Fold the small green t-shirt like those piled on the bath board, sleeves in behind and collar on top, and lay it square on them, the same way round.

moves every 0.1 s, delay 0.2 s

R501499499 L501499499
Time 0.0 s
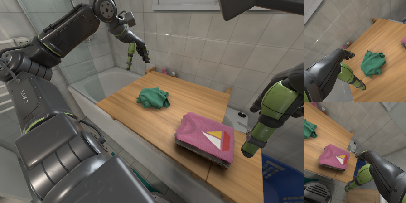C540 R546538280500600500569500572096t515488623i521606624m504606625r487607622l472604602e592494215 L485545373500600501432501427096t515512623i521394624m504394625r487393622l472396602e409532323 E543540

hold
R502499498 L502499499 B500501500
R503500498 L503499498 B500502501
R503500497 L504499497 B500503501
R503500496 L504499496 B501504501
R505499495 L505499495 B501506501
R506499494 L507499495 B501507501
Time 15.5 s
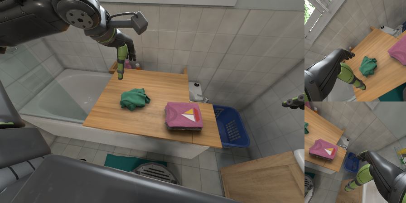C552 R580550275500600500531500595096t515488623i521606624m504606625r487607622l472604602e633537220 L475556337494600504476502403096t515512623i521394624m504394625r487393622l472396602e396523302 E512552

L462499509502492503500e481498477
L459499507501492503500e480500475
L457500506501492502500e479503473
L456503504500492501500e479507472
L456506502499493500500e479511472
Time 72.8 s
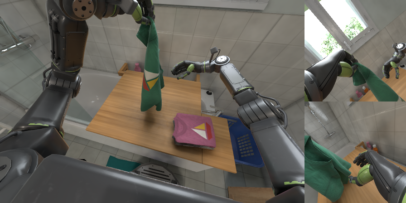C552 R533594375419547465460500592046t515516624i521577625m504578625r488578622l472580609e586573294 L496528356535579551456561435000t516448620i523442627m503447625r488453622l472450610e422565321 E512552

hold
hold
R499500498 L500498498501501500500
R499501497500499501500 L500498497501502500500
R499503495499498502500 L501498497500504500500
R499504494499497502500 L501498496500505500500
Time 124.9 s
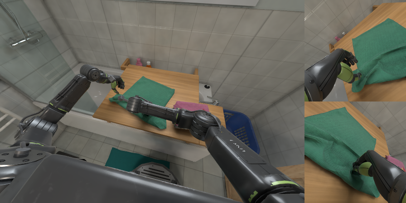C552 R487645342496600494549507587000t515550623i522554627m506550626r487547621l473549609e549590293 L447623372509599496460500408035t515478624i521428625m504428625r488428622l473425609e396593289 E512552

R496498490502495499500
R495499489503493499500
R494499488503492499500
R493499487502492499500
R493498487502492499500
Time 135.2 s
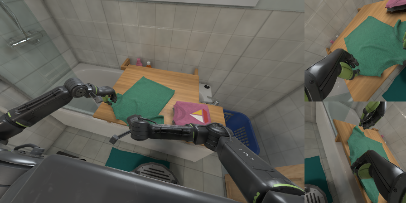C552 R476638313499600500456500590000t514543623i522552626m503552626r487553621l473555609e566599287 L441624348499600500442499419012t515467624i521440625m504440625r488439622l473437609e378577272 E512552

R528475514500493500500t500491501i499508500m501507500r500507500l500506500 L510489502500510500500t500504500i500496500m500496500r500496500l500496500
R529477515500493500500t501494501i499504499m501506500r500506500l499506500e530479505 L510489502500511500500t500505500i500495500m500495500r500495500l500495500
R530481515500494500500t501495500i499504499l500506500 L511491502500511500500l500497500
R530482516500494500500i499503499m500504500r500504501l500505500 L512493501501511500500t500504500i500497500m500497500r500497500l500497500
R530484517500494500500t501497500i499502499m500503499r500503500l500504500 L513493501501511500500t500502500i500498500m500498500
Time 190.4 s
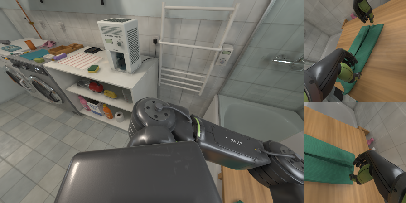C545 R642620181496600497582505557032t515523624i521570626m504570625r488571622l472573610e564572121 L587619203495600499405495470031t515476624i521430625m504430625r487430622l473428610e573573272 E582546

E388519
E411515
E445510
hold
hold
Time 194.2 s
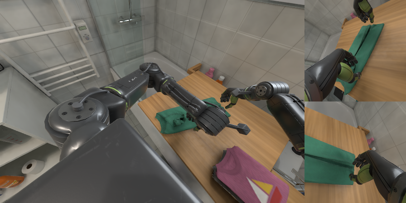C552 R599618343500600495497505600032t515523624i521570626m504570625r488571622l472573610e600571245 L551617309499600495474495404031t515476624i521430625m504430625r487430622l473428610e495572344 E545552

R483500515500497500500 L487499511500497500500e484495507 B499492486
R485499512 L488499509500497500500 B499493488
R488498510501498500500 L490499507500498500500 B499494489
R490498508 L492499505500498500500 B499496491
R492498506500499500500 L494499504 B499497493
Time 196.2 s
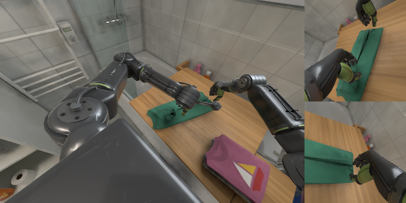C552 R590618353496600497500503600032t515523624i521570626m504570625r488571622l472573610e593569254 L543617330502600494465495406031t515476624i521430625m504430625r487430622l473428610e471566351 E545552

R506500494501509503500 L509499531499512497500
R506501494501509504500 L510499529499512496500
R506501494502509504500 L511499527500513496500
R505500495502509503500l500501500 L513499525500513497500r500499500e494496500
R505500496502509503500 L515499523499513497500e499494501
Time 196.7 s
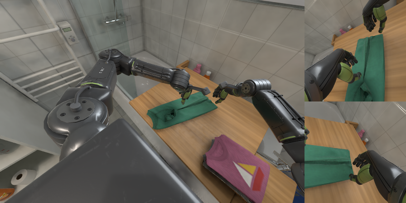C552 R593619350488599501519501598033t515523624i521571626m504571625r488571622l472573610e598572248 L548617349507599491442497419033t515477624i521429625m504429625r487429622l473427610e456562351 E545552

R504501497501509504500 L517499522499513496500
R504502497501509504500 L519499519500512496500
R503501499502509503500i500501500r500501500 L520499517500512497500t500501500i500499500l500499500
R503502499502509502500 L522500515499511498500
R503502500501508501500 L523501515499510498500
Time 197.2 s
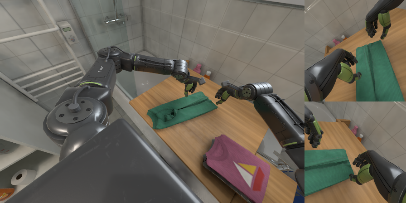C552 R596620350482598507535500594033t515523624i521571626m504571625r488572622l472573610e599574246 L558617361509599488424499435033t515477624i521429625m504429625r487428622l473427610e458561352 E545552

R502504500500508501500 L524504514499509498500
R501505500500508501500 L524507514499509499500
R502506499501509500500 L525509513499509499500
R502507499501509500500t500499500m500501500l500501500 L526510512499509499500m500499500
R502508499501508501500 L526511511499509499500
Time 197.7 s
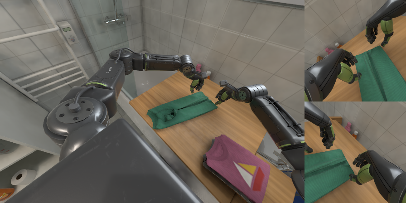C552 R597622350482598510548500588034t515523624i521572626m504571625r488572622l472573610e599576246 L569620368509598484415499448034t515478624i521428625m504429625r487428622l473426610e468563352 E545552

R502508500500508501500 L527512511499509498500
R502507499500508500500 L525512509500509499500
R501506499500506500500 L523510507500508499500
R500505499501505501500 L518507505500505499500
R500503499 L511505502500503499500
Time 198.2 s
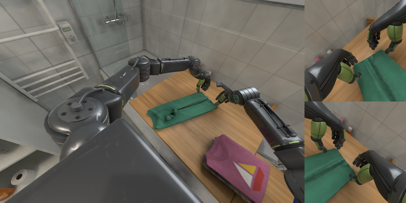C552 R598627351483598513562500579035t515522624i521572626m504572625r488572622l472574610e596578247 L584627375507597479407500464035t515478624i521428625m504428625r487428622l473426610e490570346 E545552

R500500499500502500500 L505501500
R500499499e499496503
hold
hold
hold
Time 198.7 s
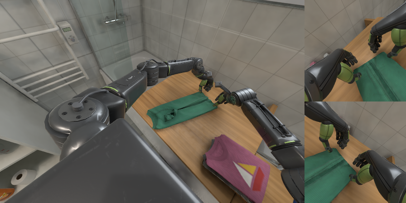C552 R598629351483597514564500576035t515522624i521572626m504572625r488572622l472574610e596579247 L588629376508597478406500467035t515478624i521428625m504428625r487428622l473426610e495571344 E545552

hold
R500499498 L500498498
R501499497 L500498497
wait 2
R500498498
hold
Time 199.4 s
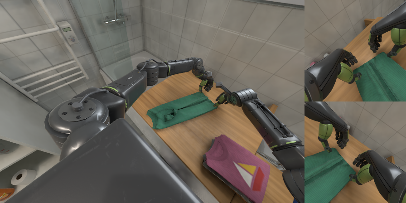C552 R599629351483597514564500576035t515522624i521572626m504572625r488572622l472574610e596578247 L588629375508597479406500467035t515478624i521428625m504428625r487428622l473426610e495571344 E545552

R500499499
R500500499 L500500498
R500502499 L500502498
R500504499 L500503498
R500505500 L500504498
R501506500 L500506498
R501507500 L500507498
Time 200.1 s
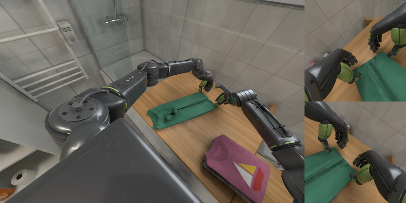C552 R599630351483597514564500576035t515522624i521572626m504572625r488572622l472574610e595579247 L588630376508597479406500467035t515478624i521428625m504428625r487428622l473426610e496572343 E545552

R501507500500501500500 L500507498
R501507500 L500507499
R500506500 L500506499
R500505500 L500505498
R501503499 L500503498
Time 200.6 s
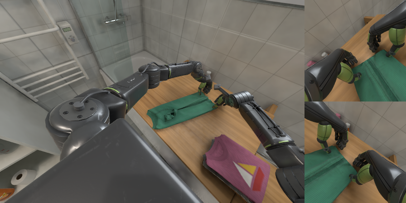C552 R599635352483597514565500576035t515522624i521572626m504572625r488572622l472574610e593581248 L588635376508597479406500467035t515478624i521428625m504428625r487428622l473426610e497574342 E545552

R501502499
L499500498
hold
hold
Rt500503500i500497500m500498500r500497500l500499500 Lt500499500i500502500m500502500r500503500l500501500
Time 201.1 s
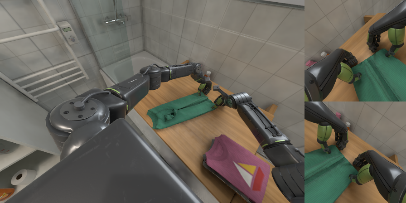C552 R600636352483597514565500576036t515521624i521572626m504572625r488572622l472574610e593581249 L588636376508597479406500467035t515478624i521428625m504428625r487428622l473426610e498575341 E545552

Rt500506499i500496499m500499500r500494500l500494500 Lt500495500m500501500r500505500l500505500
Rt501518496i500491498m500496499 Lt501483496i500509498m500504499
Rt502529491i500485496m500493498r500495500l500494499 Lt503470490i500515496m500508498r500504500l500504500
Rt502524492i500488497 Lt503469488i500517495m500510497r500503500l500503500
Rt501511497i500494499m500495499r500496500l500497500 Lt501486495i500508498m500506498r500504500l500504500
R499500498500501500500t500499501m500497500r500495500l500496500 Lt499501502i500502500m500502500r500505500l500505500
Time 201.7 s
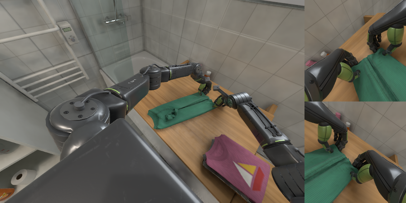C552 R600636352483597514565500576014t516536621i521563624m504568624r488567622l472568609e593581249 L588636376508597479406500467014t516463621i521437623m504432624r487432622l472431610e498575341 E545552

Rt500501500i499496499m500497500r500495500 Lt500501502i499504500m500502501r500505500l500505500
Rt500500501i499496499r500496500l501496500 Lt500502502r500504500
Rt500500501i500497500r500497500 Li500503500r500504500l500503500
Rt501510497i500492498m500496500l500498500 Lt501492497i500508498m500505499r500504500l500503500
Rt502519491i500487495m500493498r500497500l500498500 Lt501490496i500508497m500505499
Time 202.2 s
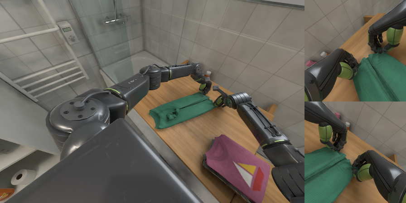C552 R600636352483598515566500575002t516544620i520559623m504562623r488561622l472563609e593581249 L588636376508597479406500467000t517454619i520442623m504439624r487439622l472437610e498575341 E545552

Rt503522489i499485494m500492498l500498500 Lt502482491i499513495m500507498l500502500
Rt503522488i499483494m501493498r500496500l500497500 Lt502481489i499514494m501508497r500502500l500502500
Rl500497500 Lt502481489i499515494r500502500l500502500
Rt503522488i499481493m501495498r500497500l500497500 Lt503481490m501508497r500502500l500502500
Rt503523487i499481492m500494498r500497500l500497500 Li500516494r500502500l500502500
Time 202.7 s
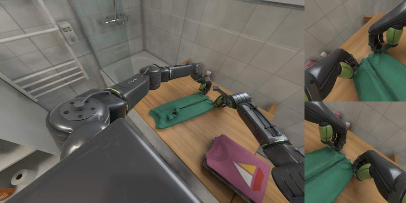C552 R600636352483598515566500575000t516546620i521558624m504556623r488557622l472559609e593581249 L588636376508597479406500467000t516450618i520443624m504442623r487443622l472441610e498575341 E545552

Li501517493m500508497
Rt503524487i499480492m500493498r500498500l500498500 Lt503482490i501518493m500509497r500502500l500502500
Rt503523487r500498500 Lt503482490r500502500
Rl500498500 Lt502481489i498518492m500507497r500502500l501502500
Rt504522488i495481492m500492497r500498500 Li497519492m500507497r500502500l501502500
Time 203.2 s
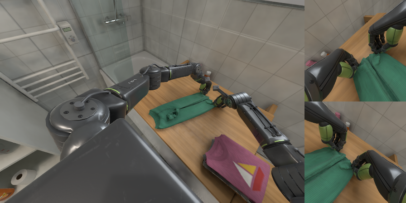C552 R600636352483598515566500575000t516548620i524557625m504555623r488554621l472556609e593581249 L588636376508597479406500467000t517449618i522443624m504445623r487445622l472443610e498575341 E545552

hold
Rt504522487
R500500498t506523487i501479491m501491496r500499500l500499500 Lt504481489r500501500
Lt504480489l500501500
Li503521491
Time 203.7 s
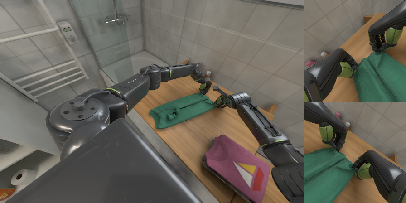C552 R600636352483597515566500575000t512549620i517557626m503555624r488551621l472553609e593581249 L588636376508597479406500467000t515448619i517442625m503447623r487448622l473446610e498575341 E545552

Ri502478490r500499500l501499500
L500499499t504480488m502507497r500501500
R500498498501500500500t507524486 L499498499
R500496498 L499495498i501522491
R500493498t505522488i495481492 L499493498e499494502
R499490498501501500500t503515493i496485494m501493497 L499490498501501499500t502484491i500519492m500506497l500501500
R498488498t502507497i495490496m501495498r500499500l500499500 L498488498t501491496i499514495m500504499r500501500
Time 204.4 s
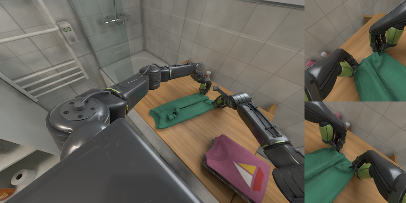C552 R599636352483597515566500575000t515550620i524555625m503555624r488550621l473552609e593581248 L588636376508597479406500467000t516448619i520442625m505446624r487449622l473447610e497574342 E545552

R498488497502501499500t502505498i493493497 L497488498500500499500t500497499i499511496m500502499
R499488497502501499500m501495498 L498488498500500499500
R499489497501501500500i497491496 L499488499t500495498m500502499
R499489498501501500500 L499489498500500499500
R499491498501501500500 L499491498
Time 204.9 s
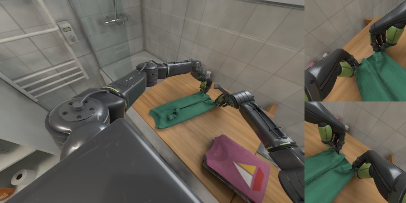C552 R599630351484597518567497574000t512550620i522554625m503556625r488549621l473551609e596580246 L587630375509597479405502468000t516450620i521443626m505447624r487450622l473448610e494571344 E545552

R499493498 L498493499501500499500
R499495499 L499494498
R500497499
hold
R500498498
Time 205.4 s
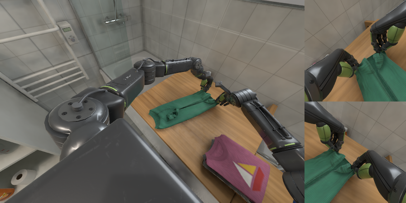C552 R599627351485597519568497573000t512550620i521554625m503556626r488549621l473551609e597579246 L587627375511597480405504468000t516450620i521443626m504448624r487450622l473448610e492570345 E545552

hold
hold
R499497498501501500500 L499496498
R498494498 L498493498
R497491497 L496490498500499499500
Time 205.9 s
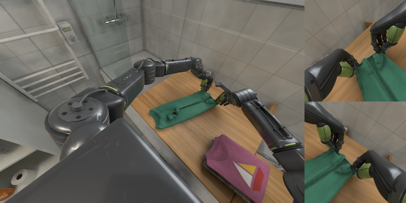C552 R598626351485597519568496573000t512550620i521554625m503556626r488549621l473551609e597579246 L587627375510597480405503468000t516450620i521443626m504448624r487450622l473448610e492570345 E545552

R496488496501501500500 L495488497
R494486495e505494498 L494486497
R493485495501501499500 L493485496501500499500
R492485495501501499500 L492485496
R492485494501501500500 L492485495500499499500
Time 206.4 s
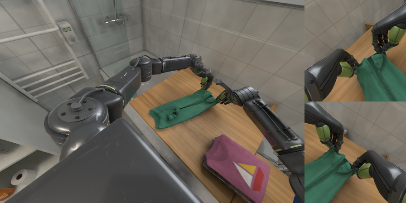C552 R596621350486597521569495572000t512550620i521554625m503556626r488549621l473551609e599577244 L584621374512597481406505467000t516450620i521443626m504448624r487450622l473448610e486568348 E545552

R492485494502501500500 L492485495500499499500
R491486494 L491486495500499499500
R490487495501501500500 L491487495e487492503
R490487495 L490487495501499499500
R490488494501500499500 L489487495
